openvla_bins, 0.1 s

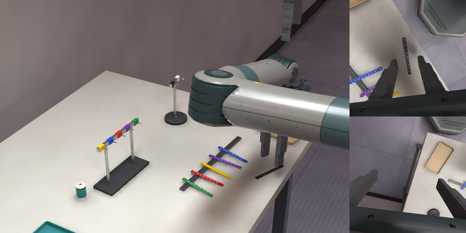R 348 -264 1741, 1 85 52, -39 48 -78, 128. L 261 108 1567, 1 85 52, 57 43 -70, 43. Camera 969, -1 -85 -52

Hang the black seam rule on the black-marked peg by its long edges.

128 128 128 128 128 128 255 128 132 131 127 129 127 65
